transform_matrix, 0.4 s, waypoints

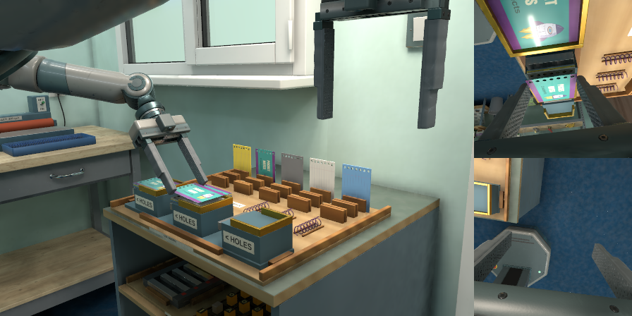R 529 -233 290, 0 0 -100, 0 -100 0, 128. L 560 213 103, -1 -67 -75, 100 0 -1, 74. Base. Camera 42 -500 360, 67 71 -23, 72 -69 -3
right matrix: 1.000 0.000 -0.002 0.529 0.000 -1.000 -0.001 -0.233 -0.002 0.001 -1.000 0.290; gripper: 0.128
left matrix: -0.007 1.000 -0.007 0.560 0.745 0.000 -0.667 0.213 -0.667 -0.010 -0.745 0.103; gripper: 0.074
base: 0.000 0.000 0.000

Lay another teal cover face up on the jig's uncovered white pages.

right matrix: 1.000 0.000 -0.002 0.529 0.000 -1.000 0.000 -0.233 -0.002 0.000 -1.000 0.290
left matrix: -0.008 1.000 -0.007 0.560 0.746 0.001 -0.665 0.206 -0.665 -0.010 -0.746 0.096; gripper: 0.072
